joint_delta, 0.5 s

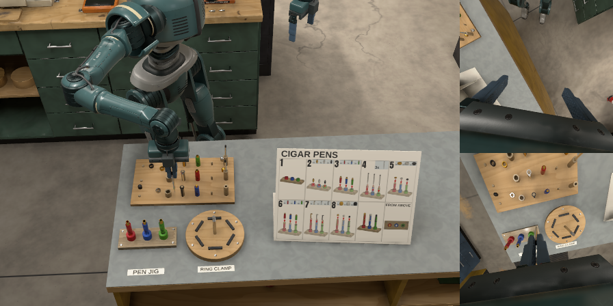R joints 104 77 -102 86 -87 92 -118, 437 -499 226, 0 0 -100, 80 60 0, 5. L joints 120 32 -101 87 -65 97 -126, 479 149 375, 0 0 -100, 0 100 0, 110. Torso joints 490. Base. Camera 1190 -1234 1441, -40 54 -74, 81 58 -1

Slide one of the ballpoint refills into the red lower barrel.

R495581530377466528298496 B500500500
